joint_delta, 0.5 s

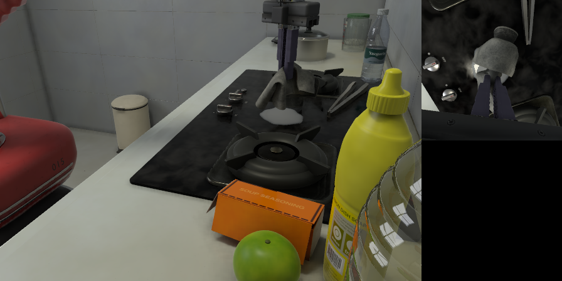R joints -37 51 52 0 77 -23, 604 447 113, 0 0 -100, 87 -50 0, 7. Camera 727 -397 342, -32 84 -44, 94 35 -2

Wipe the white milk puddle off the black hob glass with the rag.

R500515530500455500498
